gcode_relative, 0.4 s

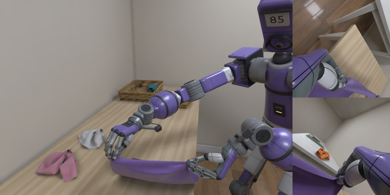R 835 -111 941, 62 23 -75, 64 40 65, 0, tips 13 39 125, 21 47 125, 4 50 125, -12 47 121. L 636 58 935, 70 -71 -13, -22 -38 90, 0, tips 10 -37 125, 18 -44 123, 5 -50 126, -13 -47 122. Base. Camera 1008 447 1333, -46 -83 -30, -87 49 -3

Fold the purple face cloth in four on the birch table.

T1 G91 G1 X6.1 Y16.9 Z-2.7 A2.7 B-3.2 C-1.2 S0.0
T2 G91 G1 X2.2 Y12.1 Z-1.6 A0.5 B0.5 C0.0 S0.3
